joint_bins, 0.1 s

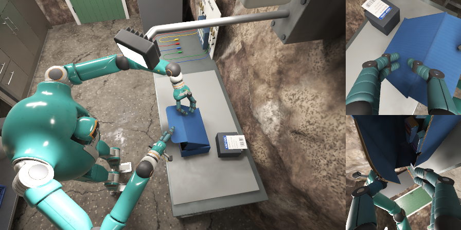R joints 51 57 -47 110 -107 20 19, 534 -44 170, 52 81 -26, -45 0 -90, 49, tips 0 -35 146, 12 31 146, -12 31 146. L joints 87 38 -54 61 -87 71 -114, 644 53 192, 26 -50 -83, -88 -48 1, 15, tips 0 16 146, 12 -16 147, -12 -15 147. Torso joints 487. Base. Camera 533 -440 1005, 3 51 -86, 99 -11 -3

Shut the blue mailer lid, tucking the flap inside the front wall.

131 128 126 124 139 133 128 90 128 129 128 128 128 128 128 128 128 127 128 128 129 128 128 129 30 128 128 128 128 128 128 128 128 128 128 128 128 128
